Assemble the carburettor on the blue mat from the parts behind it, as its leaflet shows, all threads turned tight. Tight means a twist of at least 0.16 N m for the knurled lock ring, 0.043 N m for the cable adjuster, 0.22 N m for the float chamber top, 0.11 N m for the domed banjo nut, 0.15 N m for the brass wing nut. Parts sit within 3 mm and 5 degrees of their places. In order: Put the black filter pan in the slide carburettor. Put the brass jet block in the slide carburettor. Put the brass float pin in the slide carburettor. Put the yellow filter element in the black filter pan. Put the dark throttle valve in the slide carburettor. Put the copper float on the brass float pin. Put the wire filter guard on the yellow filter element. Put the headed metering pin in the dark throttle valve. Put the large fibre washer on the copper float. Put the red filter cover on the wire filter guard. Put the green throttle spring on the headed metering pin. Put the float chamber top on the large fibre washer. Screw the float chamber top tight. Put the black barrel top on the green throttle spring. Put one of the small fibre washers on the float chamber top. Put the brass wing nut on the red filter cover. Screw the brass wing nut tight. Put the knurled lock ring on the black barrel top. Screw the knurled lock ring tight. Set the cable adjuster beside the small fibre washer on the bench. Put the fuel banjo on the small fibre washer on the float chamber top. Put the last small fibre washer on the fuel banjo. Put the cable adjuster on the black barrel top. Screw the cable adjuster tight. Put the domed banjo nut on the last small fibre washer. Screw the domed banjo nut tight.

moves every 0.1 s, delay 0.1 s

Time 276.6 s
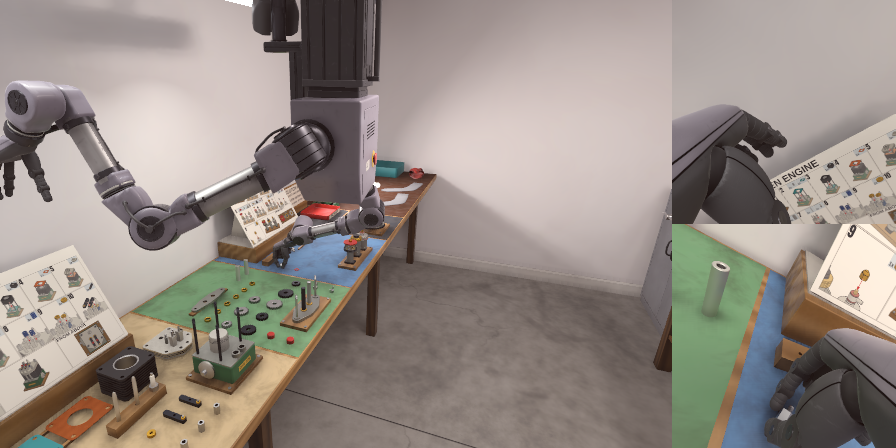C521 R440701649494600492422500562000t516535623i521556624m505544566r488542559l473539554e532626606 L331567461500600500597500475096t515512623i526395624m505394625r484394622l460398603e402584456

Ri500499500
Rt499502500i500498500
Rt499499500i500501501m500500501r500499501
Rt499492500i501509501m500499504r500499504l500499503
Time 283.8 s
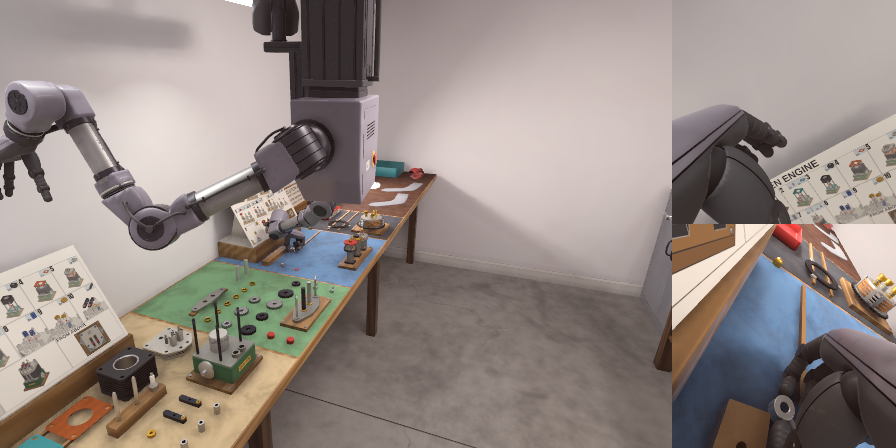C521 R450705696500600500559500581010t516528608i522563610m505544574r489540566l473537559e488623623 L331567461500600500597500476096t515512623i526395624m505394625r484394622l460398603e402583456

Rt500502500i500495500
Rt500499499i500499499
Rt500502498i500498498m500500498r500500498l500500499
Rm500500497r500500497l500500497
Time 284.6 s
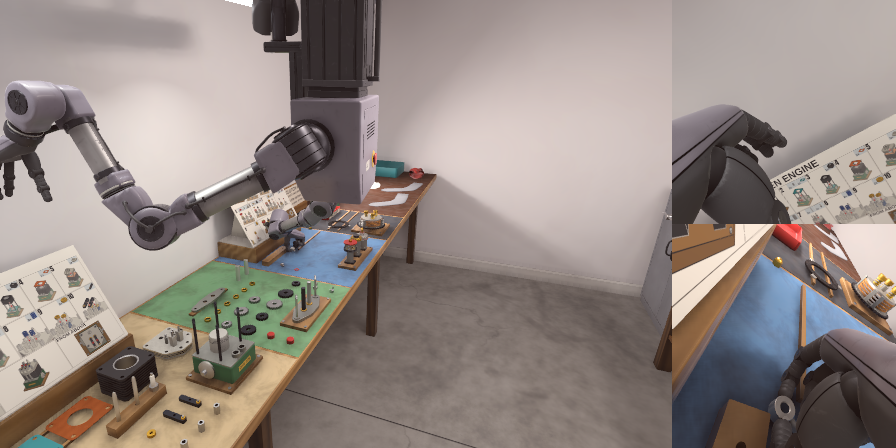C521 R450705696500600500559500581008t515529608i522560609m505544569r489540561l473537556e488623623 L331567461500600500597500476096t515512623i526395624m505394625r484394622l460398603e402583456

Rm500500497r500501498l500501498
R500499500
R500492500
R500483500
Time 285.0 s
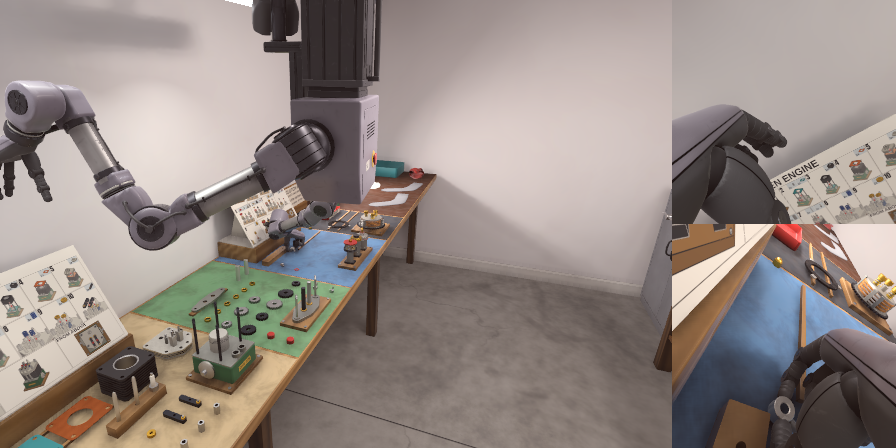C521 R449704696500600500559500581008t515529608i522559610m505544567r488541559l473538554e489623623 L331567461500600500597500476096t515512623i526395624m505394625r484394622l460398603e402583456

R500468501
R500456500
R500448500
R500449500
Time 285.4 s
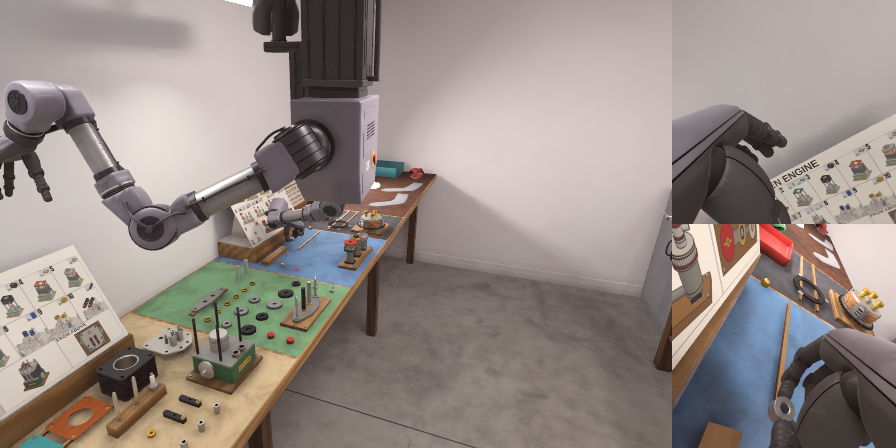C521 R450687696500600501559500581008t515529608i522559610m505544567r488541559l473538554e500622627 L331567461500600500597500475096t515512623i526395624m505394625r484394622l460398603e402583456

R499447501
R500450501
R500469500
R500490499
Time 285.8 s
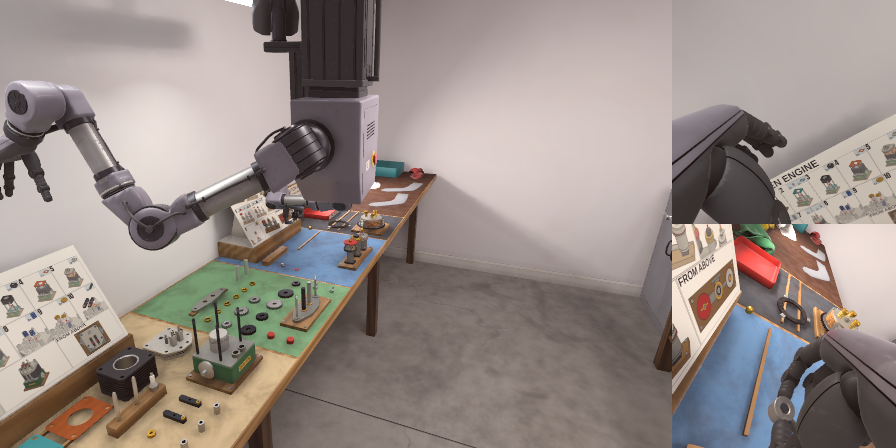C521 R449668696500600501559500581008t515529608i522559610m505544567r488541559l473538554e506619633 L331567462500600500597500475096t515512623i526395624m505394625r484394622l460398603e402583456

hold
hold
R500500501
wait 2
R501500501
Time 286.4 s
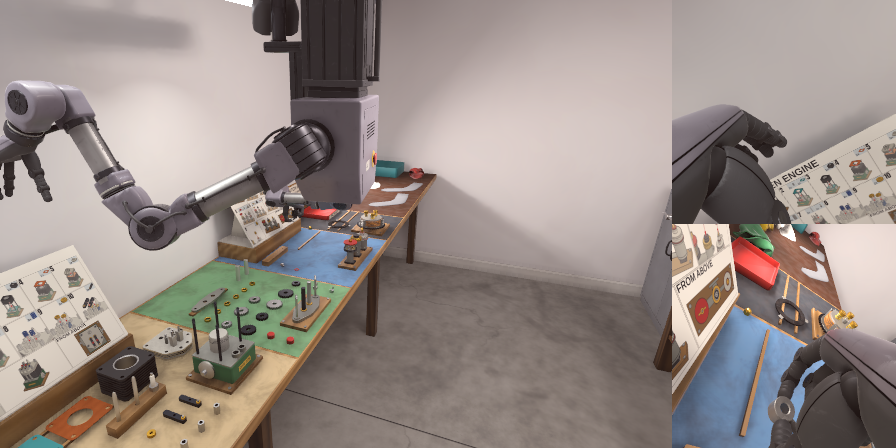C521 R449668696500600500559500581008t515529608i522559610m505544567r488541559l473538554e506618633 L331567461500600500597500476096t515512623i526395624m505394625r484394622l460398603e402583456

hold
R500500500
hold
hold
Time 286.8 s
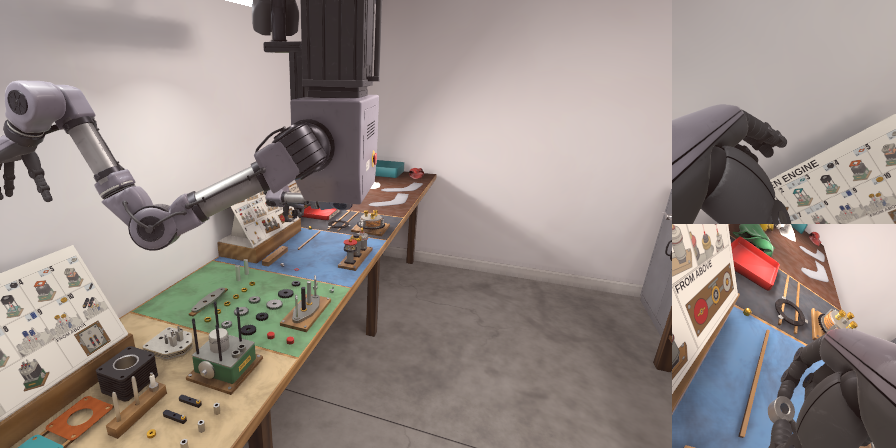C521 R450668696500600500559500581008t515529608i522559610m505544567r488541559l473538554e506618633 L331567461500600500597500476096t515512623i526395624m505394625r484394622l460398603e402583456

B498500496
B494498484
B488496468
B483495452
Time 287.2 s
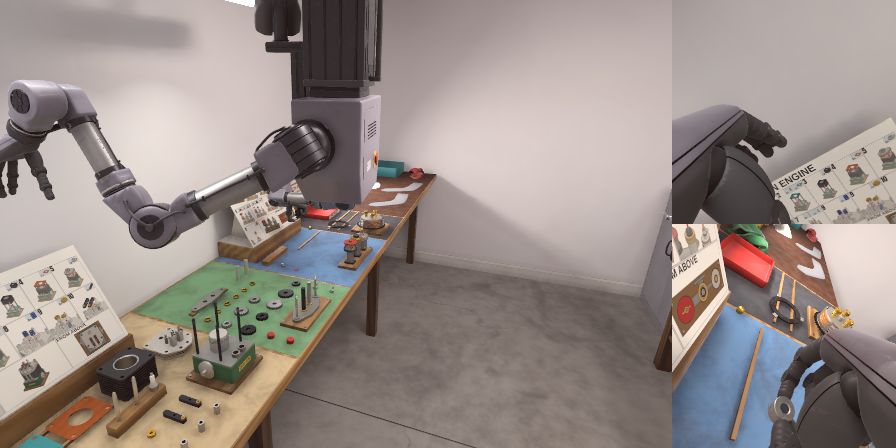C521 R460668698500600500562500578008t515529608i522559610m505544567r488541559l473538554e513618633 L330567469500600500596500471096t515512623i526395624m505394625r484394622l460398603e401583461

B478495440
B475494433
B474494430
B475494432
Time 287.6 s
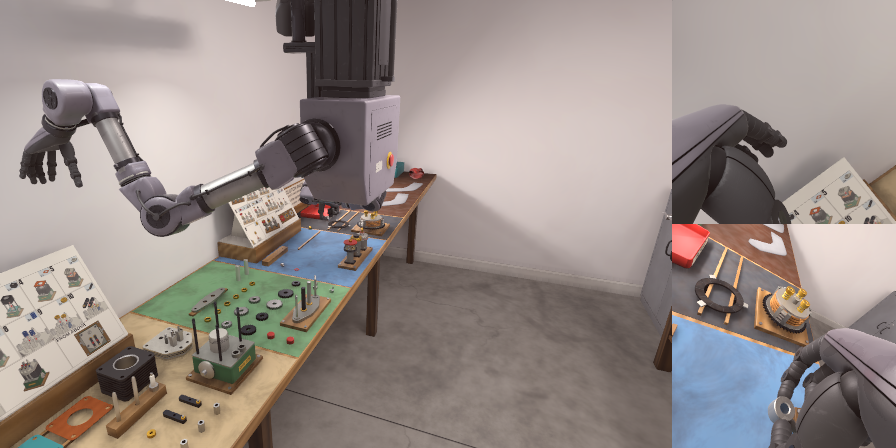C521 R504668703500600500576500565008t515529608i522559610m505544567r488541559l473538554e543618628 L333567503500600500588500453096t515512623i526395624m505394625r484394622l460398603e400583481

B478494440
B481495450
B487497466
B493499482
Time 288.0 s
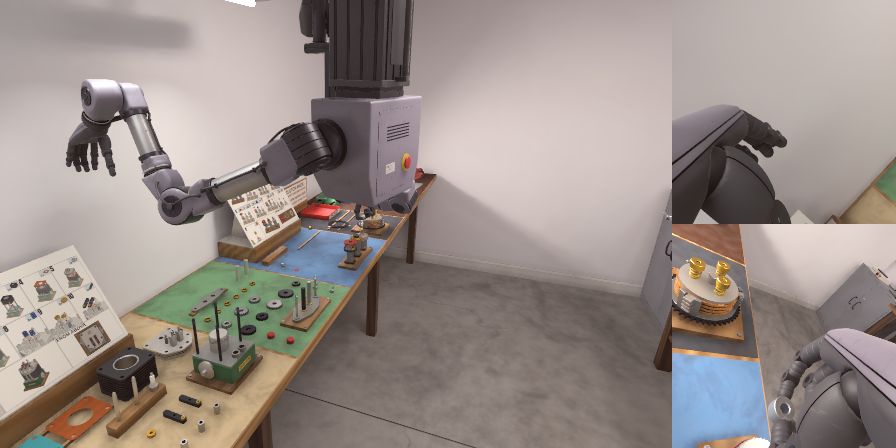C521 R539668700500600500585500553008t515529608i522559610m505544567r488541559l473538554e567618620 L340567528500600500580500441096t515512623i526395624m505394625r484394622l460398603e403583496

hold
hold
hold
hold
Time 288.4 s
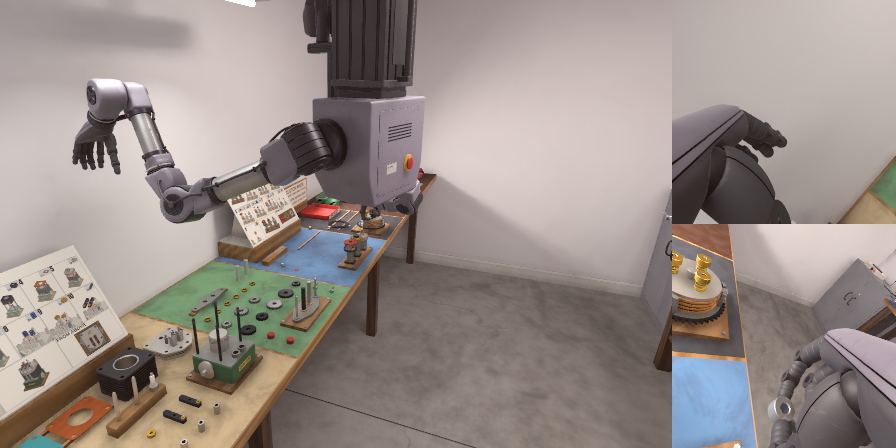C521 R540668699500600500586500552008t515529608i522559610m505544567r488541559l473538554e567618620 L340567529500600500580500440096t515512623i526395624m505394625r484394622l460398603e403583497

R500500500500498500500
R498500499500485500500
R497500498500471500500
R496501496500461500500
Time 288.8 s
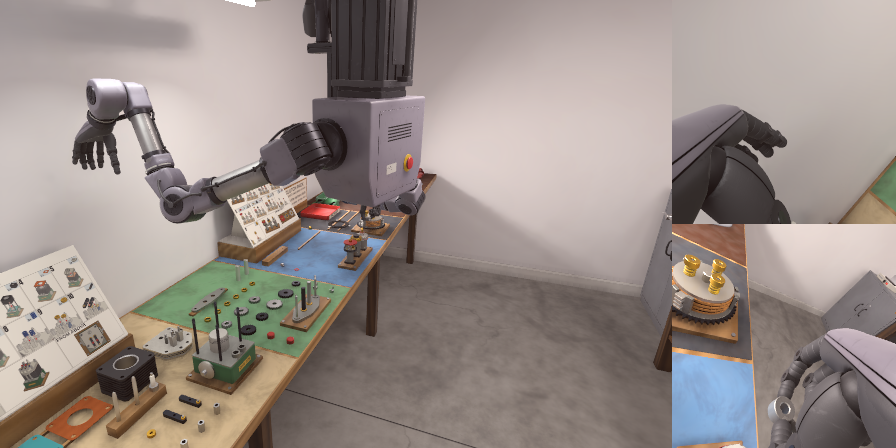C521 R539668699500600500573500569008t515529608i522559610m505544567r488541559l473538554e573618618 L340567529500600500580500440096t515512623i526395624m505394625r484394622l460398603e403583497

R495501497500455500500
R495501497500452501500
R495501496500453501500
R494501496500452501500
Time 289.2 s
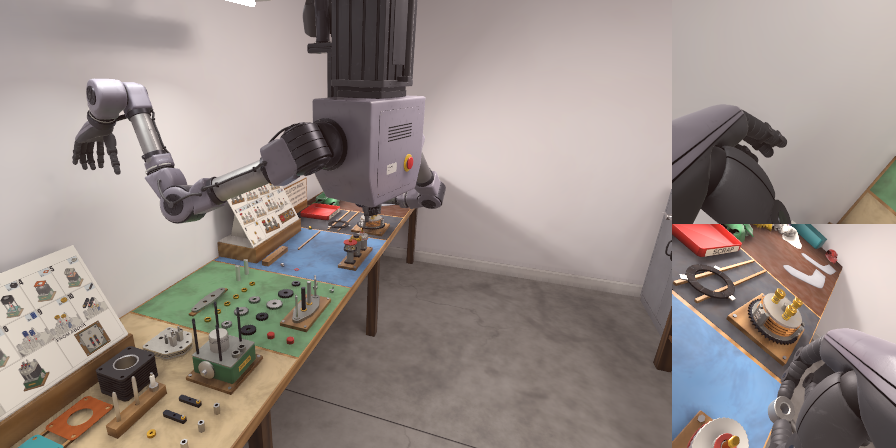C521 R537668698501600500513500599008t515529608i522559610m505544567r488541559l473538554e593608617 L340567529500600500580500440096t515512623i526395624m505394625r484394622l460398603e403583497

R494502496500452501500
R494502497500452501500
R494502497499454501500
R495501497499459501500
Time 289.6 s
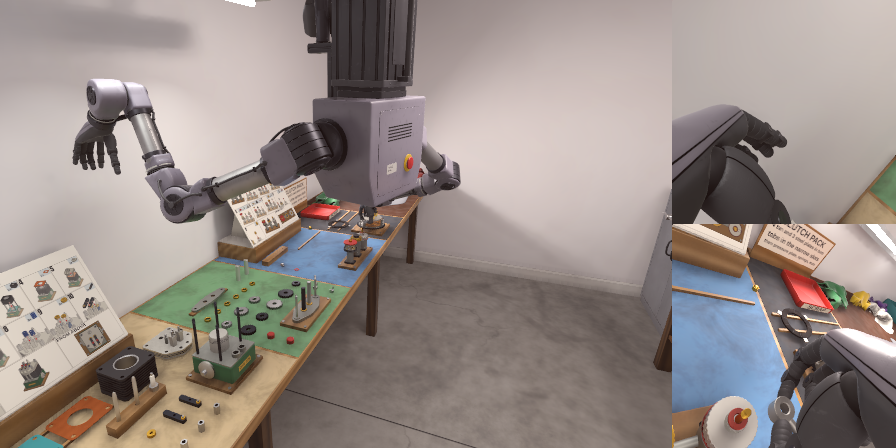C521 R535670696501600500446501584008t515529608i522559610m505544567r488541559l473538554e604592623 L340567529500600500580500440096t515512623i526395624m505394625r484394622l460398603e403583497

R497501498500465501500
R497501499500467501500
R497501499500468501500
R496501499500469500500
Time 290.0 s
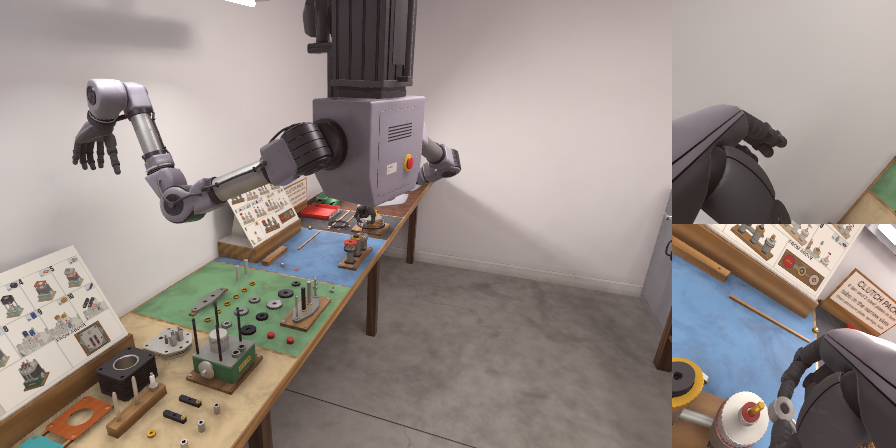C521 R533670695500600500412500548008t515529608i522559610m505544567r488541559l473538554e603584631 L340567529500600500580500440096t515512623i526395624m505394625r484394622l460398603e403583497

R496502498500468500500
R495503497499464500500
R495504496499458500500
R495504497499459500500
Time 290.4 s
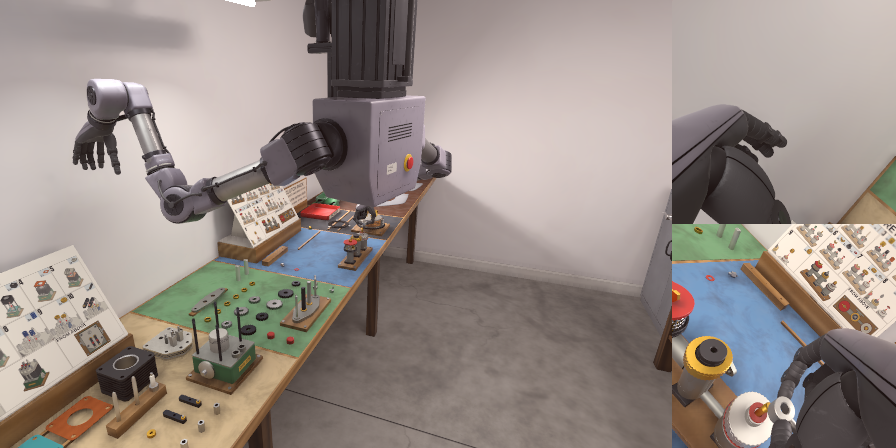C521 R532672694500600501400500498008t515529608i522559610m505544567r488541559l473538554e594590634 L340567529500600500580500440096t515512623i526395624m505394625r484394622l460398603e403584497

R496505497499465500500
R498504498499478500500
hold
hold
